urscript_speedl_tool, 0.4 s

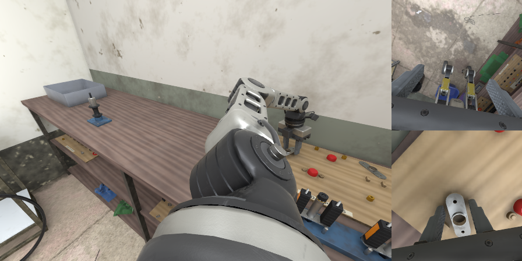R 418 427 546, 20 98 -5, 39 -12 -91, 42. L -426 100 -84, 0 100 0, 27 0 96, 110. Base. Head -74 32. Camera 457, 0 52 85, 100 0 0

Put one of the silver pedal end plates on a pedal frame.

speedl(in_tool([-0.005, 0.019, -0.037, 0.02, -0.02, 0.05]), a=5) # right
rq_move(206) # right
speedl(in_tool([0.000, 0.000, 0.000, 0.00, 0.00, 0.00]), a=5) # left
rq_move(0) # left
set_base([0.000, 0.000, 0.000])
set_head([0.00, 0.00])
